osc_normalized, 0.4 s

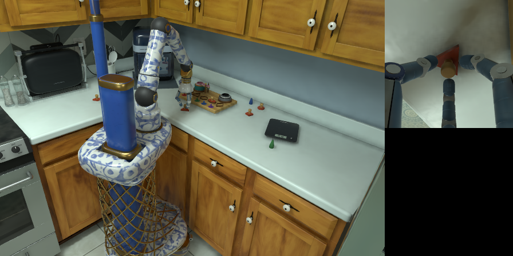R 428 -51 38, 0 0 -100, 30 -95 0, 34, tips 0 -25 147, 22 12 147, -21 13 147. Base. Camera -1049 -700 795, 81 32 -50, 40 -92 4

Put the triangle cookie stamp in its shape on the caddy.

[-0.002, -0.001, -0.009, 0.000, 0.000, 0.000, 0.57, 0.000, 0.019, 0.000, -0.021, -0.013, 0.000, 0.017, -0.013, 0.000, 0.000, 0.000, 0.000]
